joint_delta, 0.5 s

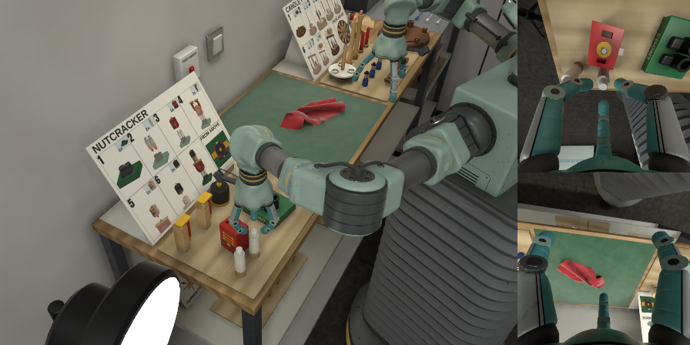R joints 101 12 -75 108 -120 129 143, 383 8 242, 0 0 -100, 0 100 0, 142, tips 0 -82 147, 71 41 147, -71 41 147. L joints 42 110 -53 113 -107 91 -56, 259 568 121, 0 0 -100, 81 -59 0, 36, tips 0 26 147, 23 -13 147, -23 -13 147. Torso joints 355. Base. Camera -334 996 931, 60 -45 -66, -60 -80 -1

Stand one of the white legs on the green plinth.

R500500500500500500500500 L505485451500493450525501t500500501i500500501m500500501 B500500500
